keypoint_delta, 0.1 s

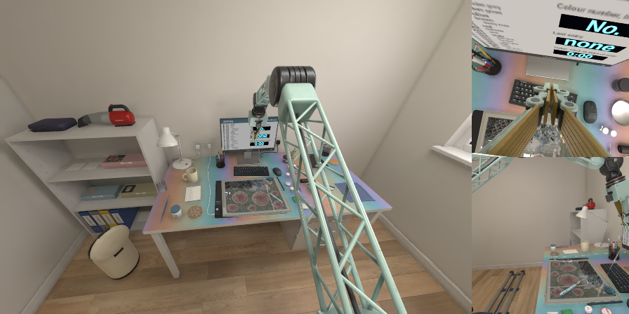R 141 564 1099, -3 95 31, 99 0 10, 1. Base. Camera 1605, 0 55 83, 100 0 0

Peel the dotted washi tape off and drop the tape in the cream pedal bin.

R490452486496500498504500498
